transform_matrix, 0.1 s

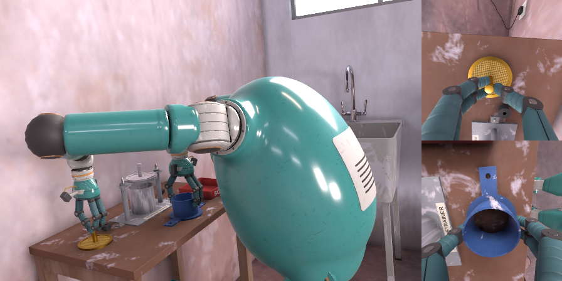R 348 -22 48, 0 2 -100, -100 -1 0, 80, tips 0 -50 145, 12 47 147, -12 47 147. L 486 254 51, -1 0 -100, 100 3 -1, 6, tips 0 11 144, 12 -10 145, -12 -14 146. Base. Camera -396 939 454, 53 -83 -17, -85 -52 -10
right matrix: 0.008 -1.000 0.000 0.348 -1.000 -0.008 0.015 -0.022 -0.015 0.000 -1.000 0.048; gripper: 0.080; thumb: 0.000 -0.050 0.145; index: 0.012 0.047 0.147; middle: -0.012 0.047 0.147
left matrix: -0.029 1.000 -0.008 0.486 1.000 0.029 -0.002 0.254 -0.001 -0.008 -1.000 0.051; gripper: 0.006; thumb: 0.000 0.011 0.144; index: 0.012 -0.010 0.145; middle: -0.012 -0.014 0.146
base: 0.000 0.000 0.000

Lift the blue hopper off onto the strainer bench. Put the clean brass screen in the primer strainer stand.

right matrix: 0.008 -1.000 0.000 0.348 -1.000 -0.008 0.011 -0.022 -0.011 0.000 -1.000 0.047; gripper: 0.084; thumb: 0.000 -0.053 0.145; index: 0.012 0.050 0.147; middle: -0.012 0.050 0.147
left matrix: -0.029 1.000 -0.007 0.486 1.000 0.029 -0.002 0.254 -0.001 -0.007 -1.000 0.051; gripper: 0.000; thumb: 0.000 -0.002 0.138; index: 0.012 -0.002 0.142; middle: -0.012 -0.001 0.140
base: 0.000 0.000 -0.001
